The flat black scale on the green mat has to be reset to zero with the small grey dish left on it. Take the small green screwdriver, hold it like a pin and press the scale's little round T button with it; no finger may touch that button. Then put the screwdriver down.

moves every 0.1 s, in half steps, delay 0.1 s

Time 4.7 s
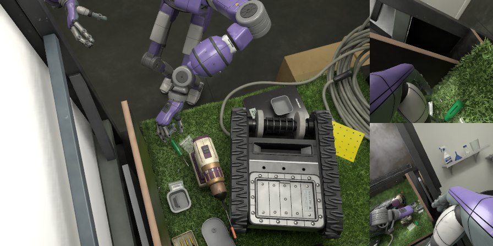C566 R409750454583547470473487405096t515488623i521606624m504606625r487607622e345788532 L474793368525581447582511556034t515487624i516420625m506456575r490460566e543729443

L499514494497510483500
L501506497499506491500
hold
hold
L500502500
L501516495t500495500i500505500
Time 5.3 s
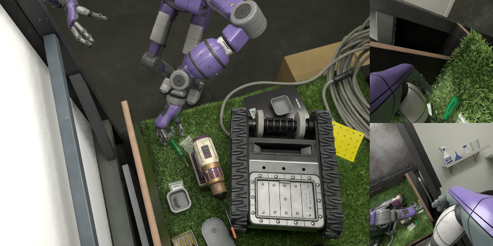C566 R409750454583546470473487405096t515488623i521606624m504606625r487607622e345788532 L474796367530577444586503551034t515487624i516420625m506456575r490460566e539727441

L505532488
L510546485499498498500t500495500i500505500
L508550486t500496500i500504500
L505544492t500496500i500504500
L502530496t500496500i500504500
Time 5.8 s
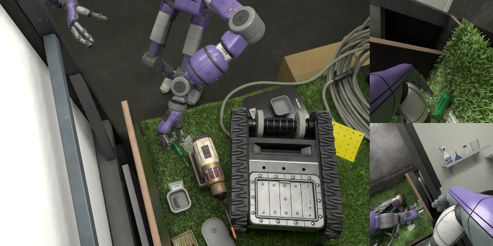C566 R409750454583546470473487405096t515488623i521606624m504606625r487607622e345788532 L476804364531577444586502552025t515481624i516426625m506456575r490460566e538732438

L502516499t500496500i500504500
Lt499496500i499504500
Lt501495500i499504500
Lt501495500i499505500
Lt502494500i500505500
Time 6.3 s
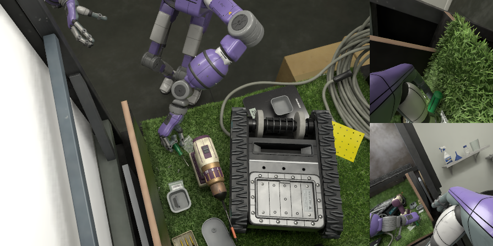C566 R409750454583546470473487405096t515488623i521606624m504606625r487607622e345788532 L476808364531577444586503552017t513476625i515432625m506456575r490460566e537734437

Lt502494500i500505500
Lt502494500i501506500
Lt502494500i501506500
Lt502494500i501506500
Lt502497499i501504499
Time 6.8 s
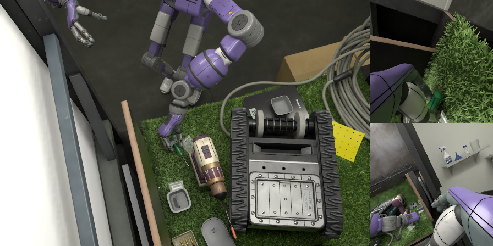C566 R409750454583546470473487405096t515488623i521606624m504606625r487607622e345788532 L476808363531577444586503552008t513470625i515438626m506456575r490460566e537734437

Lt502493498i501508497m500500498r500500499
Lt502488496i502513495m500500497r500500497
L500502500503500501500t502486496i502514495m500500497
L499494503501500506500m500500497r500500497
L495486508501498513500t502486496m500500497r500500497
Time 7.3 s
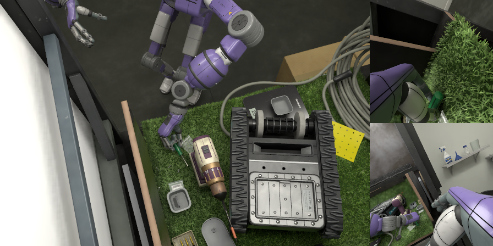C566 R409750454583546470473487405096t515488623i521606624m504606625r487607622e345788532 L476808363531577444586503552006t514469624i516440625m506456572r490460563e537734437

L490474515502496522500t502487497i502510497m500500497
L484466524501494530500t501492498i501506499m500500497r500500497
L482464532500490535500t501493498i501504499m500500497r500499497
L483466538500486535500t500494498i500506498m500500497r500499498
L497468541502482534500r500498499
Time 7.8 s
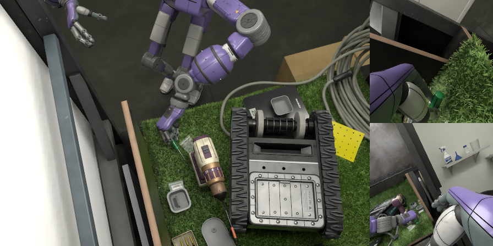C566 R409750454583546470473487405096t515488623i521606624m504606625r487607622e345788532 L472802368517582446581520556006t515468625i516440626m506456568r490460559e545737441

L514468543502480534500i501506498r500499500
L537466543502478534500
L554466540501478532500t501492498
L568464536502476531500t501491498i501507498
L577464536504474530500t501490497i501508497m500500498r500499499
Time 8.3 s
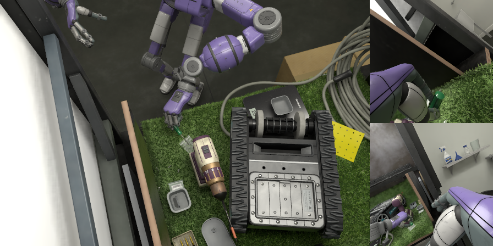C566 R409750454583546470473487405096t515488623i521606624m504606625r487607622e345788532 L477793379500585448560542569006t514469624i516441625m506456566r490458558e560747452

L583466537503474528500t501489497i501510497
L584468536503476528500t501487496i502511496r500499498
L584468536502476531500t501486496i502512496m500499499e533590594
L582468535502474531500e519578587
L579472535504474530500m500500499
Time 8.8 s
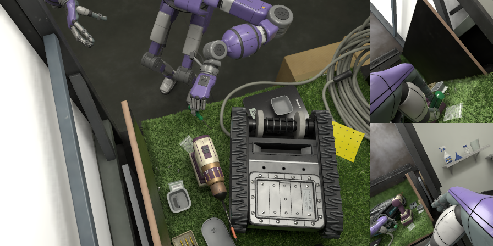C566 R409750454583546470473487405096t515488623i521606624m504606625r487607622e345788532 L498784389488585448529553580005t514468624i516441625m506455564r490457556e573770475

L577474531504476530500
L575478528504476530500
L570480524504476530500
L569486517505478532500
L570490512505478532500t501489497i502510497
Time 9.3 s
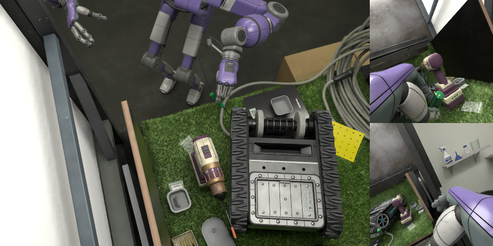C566 R409750454583546470473487405096t515488623i521606624m504606625r487607622e345788532 L517777398476581446496554584005t514468624i516441625m506455563r490457556e573786493

L570494505505476532500t500493498i501506498
L570498500507476531500t500494499i500505499m500500501r500501501e491522528
L567502495507478531500m500500502e492516521
L567504491507478531500r500501502e492516514
L564506485505478532500i501506498m500500502e490518506
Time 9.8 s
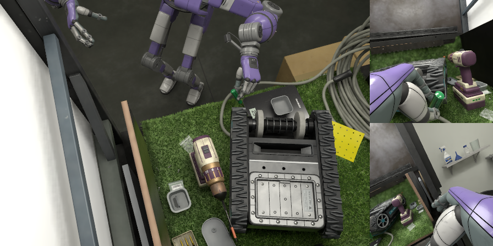C566 R409750454583546470473487405096t515488623i521606624m504606625r487607622e345788532 L534776399464575444464544582006t514469625i516440626m506455564r490458557e570794502

L561508482506478534500e492512498
L555508479508478533500
L551508477507478531500
L546510475507478531500
L539510475507478531500
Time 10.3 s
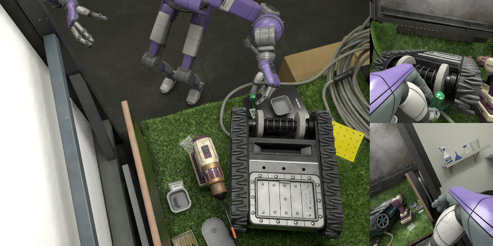C566 R409750454583546470473487405096t515488623i521606624m504606625r487607622e345788532 L548777395455567441440527575006t514469625i516441625m507455565r490458558e568797501

L530510475506480529500
L519510477505482527500
L510506482503486521500
L503504489504490514500
L500502496501496506500
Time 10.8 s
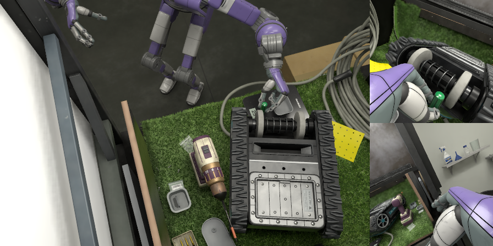C566 R409750454583546470473487405096t515488623i521606624m504606625r487607622e345788532 L556779388449556435423504564006t514469625i516441625m507455565r490458558e567799497

hold
hold
L505508488498500501500
L508514479
L508518482498500501500
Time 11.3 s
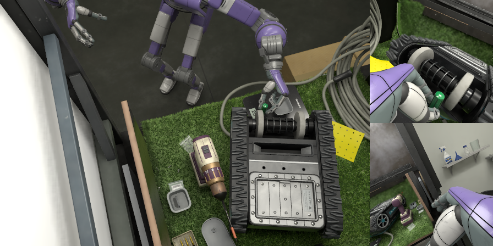C566 R409750454583546470473487405096t515488623i521606624m504606625r487607622e345788532 L557780387449555434422502562006t514469625i516441625m507455565r490458558e567799496

L504518491
L501516497498498501500
L502512499
L500510500
L500508500
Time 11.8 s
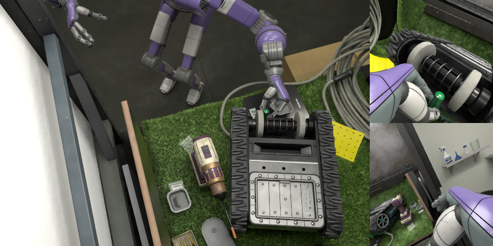C566 R409750454583546470473487405096t515488623i521606624m504606625r487607622e345788532 L558784384449554433421502562006t514469625i516441625m507455565r490458558e565800495

L500510500
L500512500t500492497i501506498
Lt500490497i501507498m500500499
Lt499490497i501509498r500499499
Lt499489497i501510497m500500498r500499498
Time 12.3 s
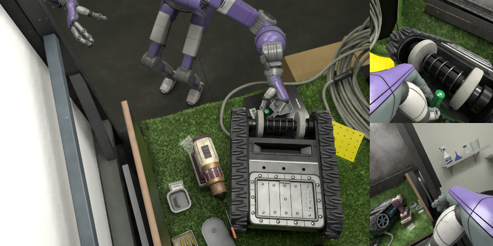C566 R409750454583546470473487405096t515488623i521606624m504606625r487607622e345788532 L558786384449553433421502562005t515468624i516441625m507455565r490458558e565801496

Lt499488496i502512496
L499504498t499487496i502512496
L500492500502502499500m500500499
L500478500500504496500
L498476508493508488500t500489497i502510497
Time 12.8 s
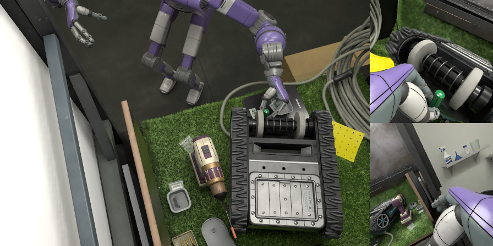C566 R409750454583546470473487405096t515488623i521606624m504606625r487607622e345788532 L558785384449553433421502562004t515467624i516441625m507455563r490457556e565801496

L495480515487514478500t501493498i501506498
L490490522487518470500t501495499i500505499m500500501r500500501
L486494527488518468500m500500502e504498537
L478496529488520468500t502495499i501506498r500501502
L472496531488520468500m500500502
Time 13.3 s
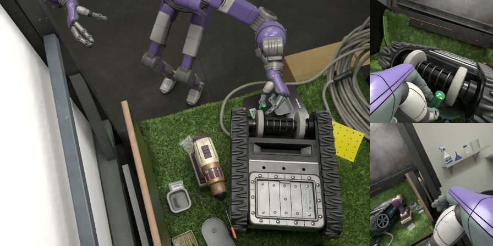C566 R409750454583546470473487405096t515488623i521606624m504606625r487607622e345788532 L556781388452558434432523570005t513468624i515440626m507455564r490457557e566800501

L465498530488518468500
L457498530489518467500
L450498525489520467500
L443498522491520468500
L439500518491518468500
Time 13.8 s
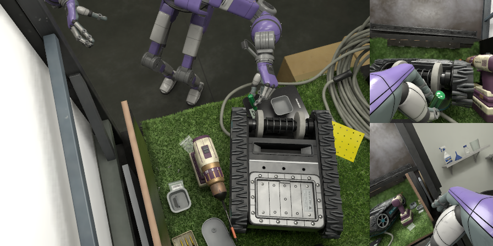C566 R409750454583546470473487405096t515488623i521606624m504606625r487607622e345788532 L547781396459565436453545576005t514468624i516441625m507455566r490458558e566800509

L434500514491518466500
L431500509491520466500
L428502504494520466500
L426504497494520466500
L428506492496520465500
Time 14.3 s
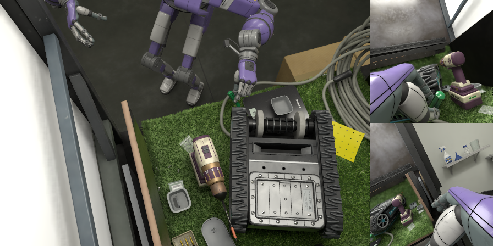C566 R409750454583546470473487405096t515488623i521606624m504606625r487607622e345788532 L531781399469571437482561577005t514468624i516441625m507455566r490458558e567798509

L429508486497522467500
L429510482497522467500
L426514477498522466500
L425518472499520468500e516442421
L422520467501522467500t501492498e511430409
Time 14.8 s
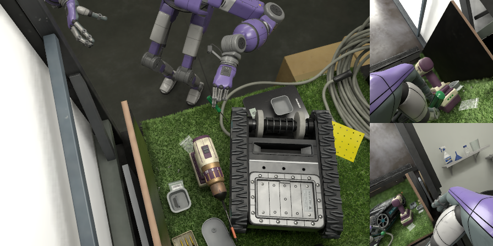C566 R409750454583547470473487405096t515488623i521606624m504606625r487607622e345788532 L511784395482577439520563575005t514468624i516441625m507455566r490458558e571790494

L421520465501522467500t501491497i501507498m500500499r500500499
L417522463501522467500t501490497i501509497m500500498r500499499
L414524461501522467500t501489497i501510497r500499498
L416524461501522467500t501488496i501512496
L420524459501522467500t501487496i502512496m500500499
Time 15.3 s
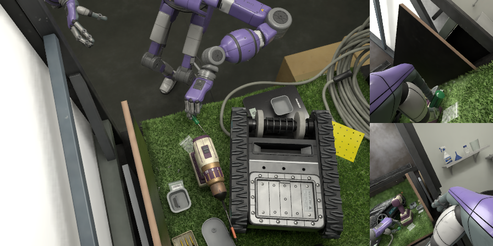C566 R409750454583547470473487405096t515488623i521606624m504606625r487607622e345788532 L490790385495582443551551569005t514467624i516441625m507455564r490457557e571766468

L426526458502520468500e415366408
L434528460504520467500e406402424
L447528462503518466500
L461526462502516464500
L480528466504512463500
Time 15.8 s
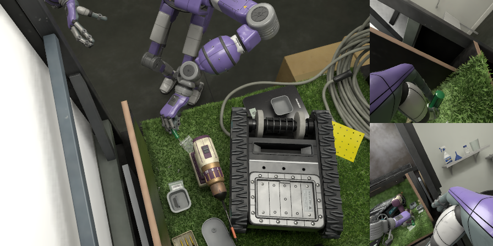C566 R409750454583547470473487405096t515488623i521606624m504606625r487607622e345788532 L474796376508583444574532559004t514467624i516441625m507455563r490457556e550735445

L497528467503510466500
L509530472501508471500
L513532476503504477500t501490497i501510497
L511530484501502486500t501494498i500506498
L507524491t501495499i500505499m500500501r500500501
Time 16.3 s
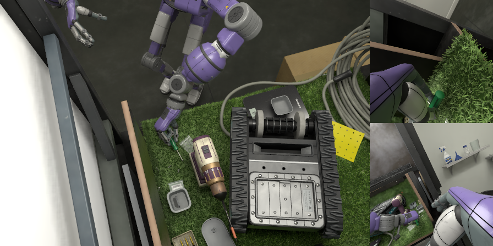C566 R409750454583547470473487405096t515488623i521606624m504606625r487607622e345788532 L473804366529578445585505552004t514467624i516441625m507455563r490457556e534726438

L503514498m500500502
L502504499500500500500r500501502
Li501507498
Li501506498m500500501
Lt501495499i501505498
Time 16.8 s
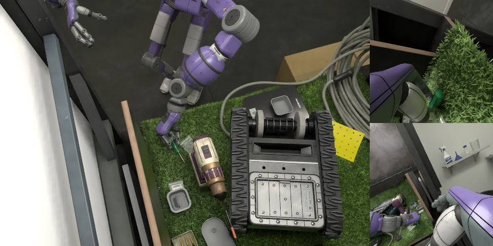C566 R409750454583546470473487405096t515488623i521606624m504606625r487607622e345788532 L474807365531578445586503552005t514468624i515440626m507455565r490458558e532728437

L500500500t500498500i500501500
L500498500t500501500i500499500m500500499
Li500499500
L499494498t500502500i500498500
L498482501t500503500i499497500
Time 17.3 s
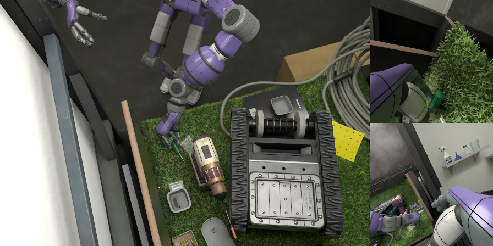C566 R409750454583546470473487405096t515488623i521606624m504606625r487607622e345788532 L474807365531578445586503552007t514469624i516439626m507455565r490458558e532727437

L496466505t500506500i499493500m500500502r500500501
L491448517t501511500i500489500m500502504r500501504
L484436528t501514500i500486500m500502505r500501505
L478432541t501517500i500484500m500502504r500501505
L474438546t501511500m499499505r500501504e498460524
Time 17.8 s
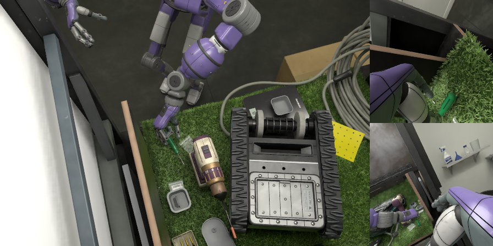C566 R409750454583546470473487405096t515488623i521606624m504606625r487607622e345788532 L472797368530578445586503552023t514480624i515427626m507457568r490459562e533720441

L475452540m499499504e506478518
L482470529e505490509
L490486515e500494504
Lm500500501e498496501
L500500500
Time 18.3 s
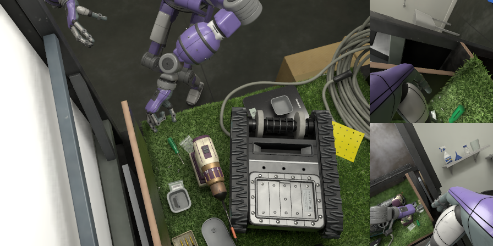C566 R409750454583546470473487405096t515488623i521606624m504606625r487607622e345788532 L467786377531578445586503552040t515491624i515416626m506457573r490460566e533714445

hold
hold
hold
hold
hold
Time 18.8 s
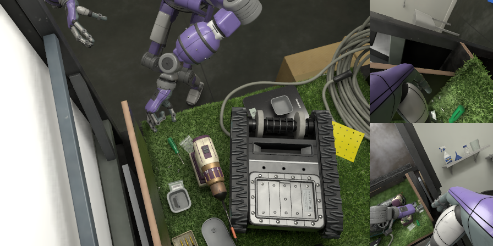C566 R409750454583546470473487405096t515488623i521606624m504606625r487607622e346788532 L467786377531578445586503552040t515491624i515416626m506457574r490460566e533714445

hold
hold
hold
hold
hold
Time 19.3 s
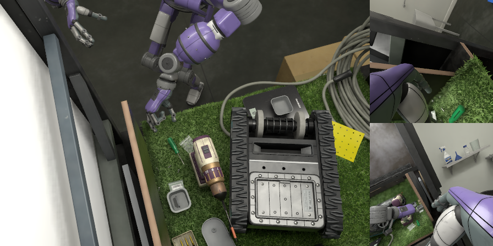C566 R409750454583546470473487405096t515488623i521606624m504606625r487607622e346788532 L467786377531578445586503552040t515491624i515416626m506457574r490460566e533714445

done
